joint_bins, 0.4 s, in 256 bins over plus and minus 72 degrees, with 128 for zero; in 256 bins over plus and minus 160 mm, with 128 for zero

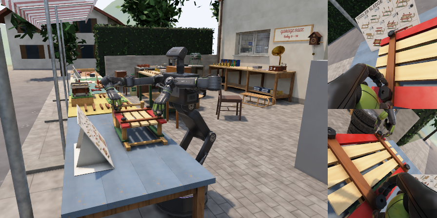R joints 89 18 -75 51 112 -82 -62, 583 -55 181, 1 0 -100, -9 100 0, 39, tips 15 19 124, 24 74 125, 7 74 125, -10 40 66, -22 39 59. L joints 117 66 -109 134 66 -81 85, 418 250 183, -1 -2 -100, -97 -25 1, 40, tips 16 -20 124, 24 -74 126, 7 -74 125, -10 -41 66, -22 -39 59. Torso joints 411. Base. Camera 1257 1432 592, -58 -78 -25, -80 60 0

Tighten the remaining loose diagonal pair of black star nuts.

129 121 130 113 130 117 111 105 128 128 128 128 128 128 128 128 128 128 128 128 128 128 128 127 124 129 128 128 122 139 106 128 128 128 128 128 128 128 128 128 128 128 128 128 128 128 128 128 128 128
